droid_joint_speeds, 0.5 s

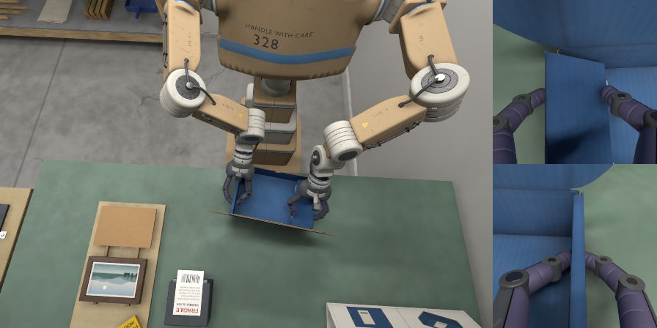R joints 86 0 -121 90 -72 -58 -74, 513 -126 27, 80 -11 -59, -13 -99 1, 3, tips 0 -10 145, 0 10 147. L joints 99 6 -120 83 -52 -21 -111, 545 102 57, 55 -5 -84, -13 -99 -2, 54, tips 0 35 146, 0 -35 147. Torso joints 529. Base. Camera 623 -84 824, -29 -2 -96, -7 100 1

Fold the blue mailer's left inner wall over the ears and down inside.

[0.00, 0.00, 0.00, 0.00, 0.00, 0.00, 0.00, 1.00, 0.000, 0.000, 0.000, 0.000, 0.000, 0.000, -0.03, -0.07, -0.04, 0.01, -0.04, -0.15, 0.06, 0.58, 0.000, 0.003, 0.000, 0.000, 0.000, 0.000, 0.000, 0.000, 0.000, 0.000]
